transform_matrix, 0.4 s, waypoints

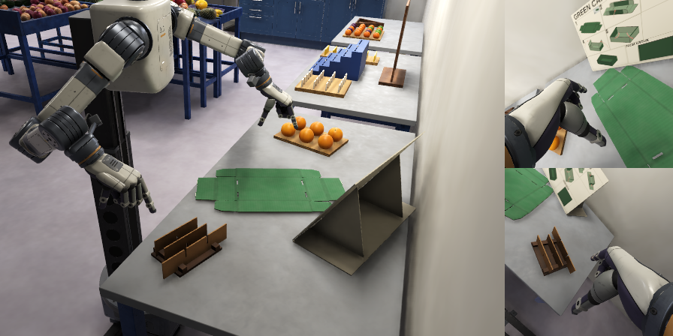R 193 -596 1061, 0 0 -100, 100 0 0, 72, tips 15 -12 123, 15 106 124, 6 44 75, -10 40 66, -22 39 60. L 516 -72 1062, 0 0 -100, -100 0 0, 72, tips 15 12 123, 15 -106 124, 6 -44 74, -10 -40 66, -22 -39 60. Base. Camera 531 -1348 1624, -6 86 -50, 99 10 4
right matrix: 0.002 1.000 0.002 0.193 1.000 -0.002 0.003 -0.596 0.003 0.002 -1.000 1.061; gripper: 0.072; thumb: 0.015 -0.012 0.123; index: 0.015 0.106 0.124; middle: 0.006 0.044 0.075; ring: -0.010 0.040 0.066; little: -0.022 0.039 0.060
left matrix: 0.001 -1.000 -0.001 0.516 -1.000 -0.001 0.002 -0.072 -0.002 0.001 -1.000 1.062; gripper: 0.072; thumb: 0.015 0.012 0.123; index: 0.015 -0.106 0.124; middle: 0.006 -0.044 0.074; ring: -0.010 -0.040 0.066; little: -0.022 -0.039 0.060
base: 0.000 0.000 0.000

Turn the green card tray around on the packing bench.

right matrix: 0.001 1.000 0.000 0.193 1.000 -0.001 0.001 -0.595 0.001 0.000 -1.000 1.061; index: 0.016 0.106 0.124; middle: 0.006 0.044 0.074; ring: -0.010 0.041 0.067; little: -0.021 0.039 0.060
left matrix: 0.000 -1.000 0.000 0.516 -1.000 0.000 0.000 -0.072 0.000 0.000 -1.000 1.062; index: 0.016 -0.106 0.124; ring: -0.011 -0.039 0.067; little: -0.021 -0.038 0.060
base: -0.001 -0.005 -0.106
